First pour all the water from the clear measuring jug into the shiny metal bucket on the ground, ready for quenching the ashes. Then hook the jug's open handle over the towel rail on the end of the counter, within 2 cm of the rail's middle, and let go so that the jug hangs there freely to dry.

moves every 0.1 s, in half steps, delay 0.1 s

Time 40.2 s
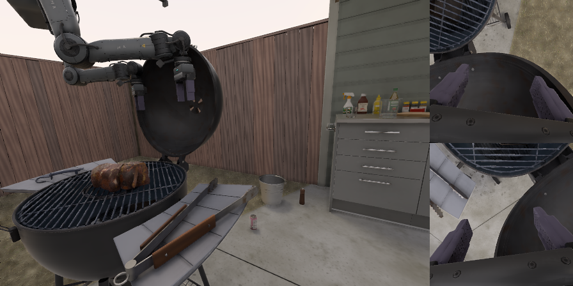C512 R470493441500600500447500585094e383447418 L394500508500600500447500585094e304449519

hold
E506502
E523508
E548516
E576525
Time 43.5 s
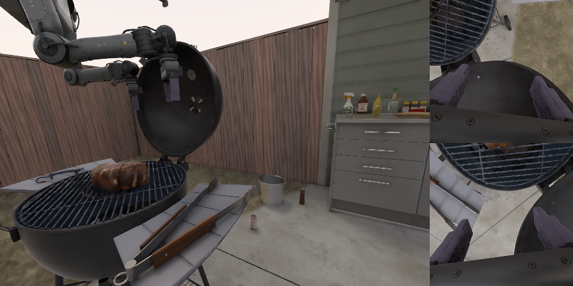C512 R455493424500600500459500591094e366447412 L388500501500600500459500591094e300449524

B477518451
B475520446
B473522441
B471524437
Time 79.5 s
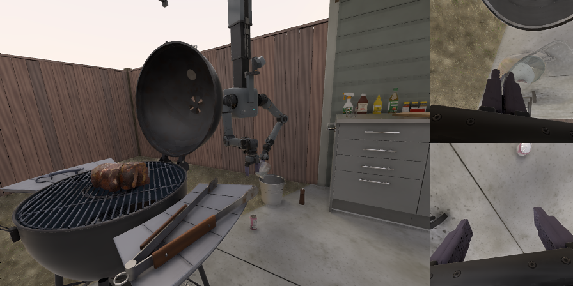C512 R559623551500600500579500561094e527577635 L612667704457581461561495421008e681546747

L511504505483498523500
L510498507485500522500
L510494507486500520500
L510492507485500517500
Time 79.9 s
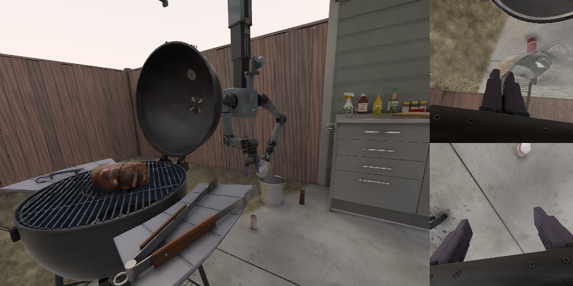C512 R559623551500600500579500561094e527577635 L615667706445568452563496422008e679548748

L508490506485500517500
L508488506487500518500
L510488507487500518500
L513488506487500518500
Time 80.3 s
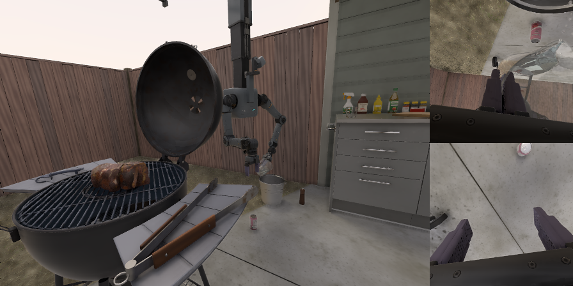C512 R559623551500600500579500561094e527577635 L617665707436555446563497422008e677549749

L510488507488500516500
L511490505486498516500
L510490507485498517500
L512490508487500518500
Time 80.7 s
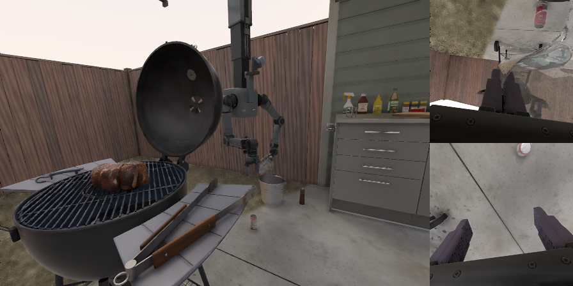C512 R559623551500600500579500561094e527577635 L619663709430541441564498423008e673553751

L514490509487500518500
L514490509487500518500
L515492509487500518500
L515492509485500517500
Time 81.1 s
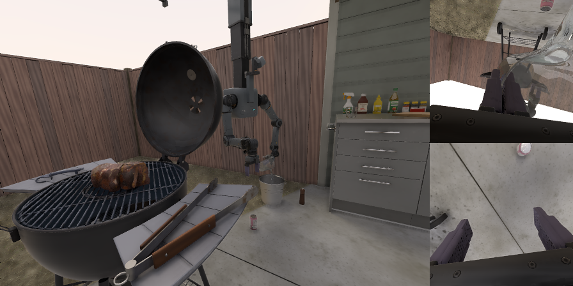C512 R559623551500600500579500561094e527577635 L623661711425525438564500423008e665558752

L515492511485500517500
L515494511488500516500
L511494510491500514500
L506496505493500510500
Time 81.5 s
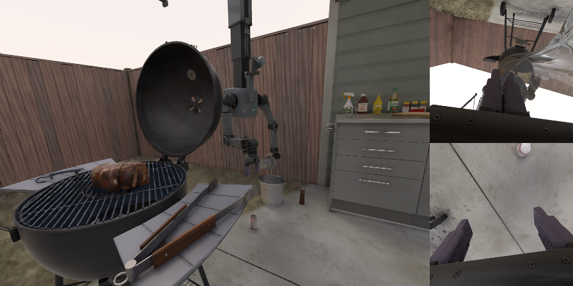C512 R559623551500600500579500561094e527577635 L626659713423510437564501423008e655565750

L505498503
L502498501
L502498501499500502500
hold
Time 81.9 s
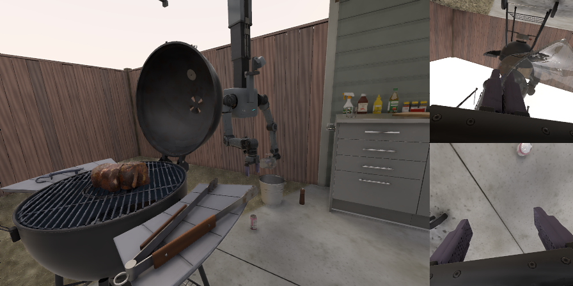C512 R559623551500600500579500561094e527577635 L626659714423507437564501423008e653567748

hold
hold
hold
hold
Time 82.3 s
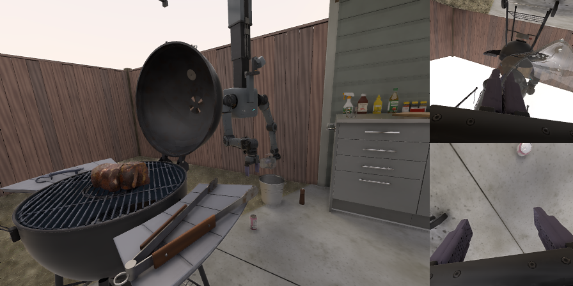C512 R559623551500600500579500561094e527577635 L626659714423507437564501423008e653567748

hold
hold
hold
hold
